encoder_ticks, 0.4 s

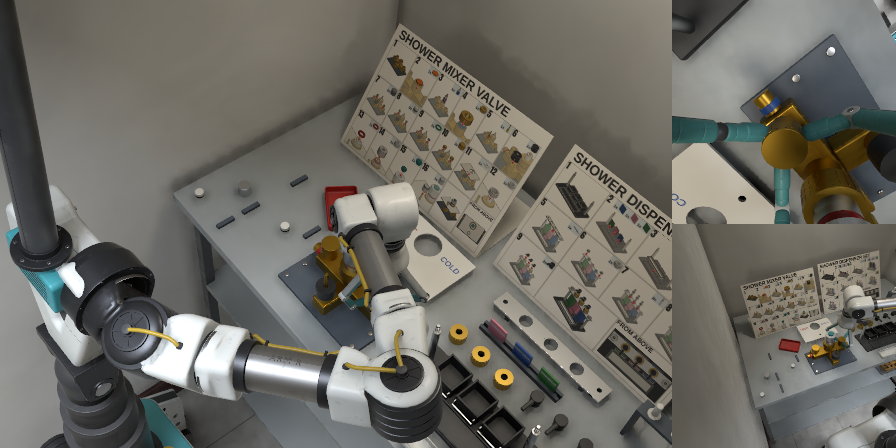R joints 120 62 -116 129 97 -80 -46, 490 -264 41, 0 1 -100, -33 94 1, 31, tips 0 -21 165, 19 13 166, -20 10 166. Torso joints 280. Camera -202 -833 1417, 43 44 -79, 75 -66 4
3419,2756,726,3511,3146,1140,1522,31,0,-21,165,19,13,166,-20,10,166,280

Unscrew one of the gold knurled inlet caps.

3436,2753,743,3510,3169,1115,1543,34,0,-22,165,20,14,166,-21,11,166,281
